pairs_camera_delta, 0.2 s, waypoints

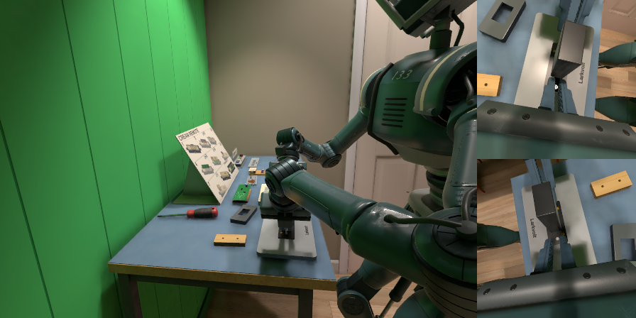R 142 127 746, -8 93 -35, -98 -1 21, 13. L 123 170 655, 16 65 75, 98 0 -21, 8. Base. Camera 381, -4 -97 -25

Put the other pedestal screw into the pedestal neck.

R: position x=+0 y=+0 z=+0 | L: position x=+1 y=+3 z=+3 rotation rx=+0.1 ry=+0.0 rz=+0.0 grip=-1 | base forward=+0 left=+0 turn_left=+0.0
